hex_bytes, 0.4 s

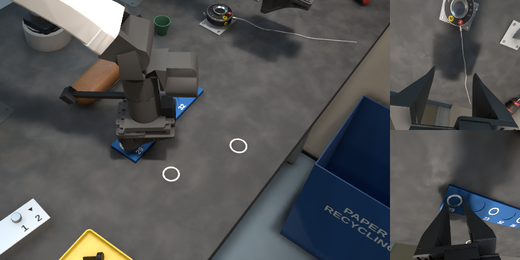R -69 723 524, 12 99 3, 0 -3 100, 28. L 220 638 868, -5 100 2, 49 0 87, 75. Camera 747, 6 79 61, 100 -8 0

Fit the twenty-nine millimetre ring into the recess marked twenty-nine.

80D8088078007F77FC6C1800800800800800800000
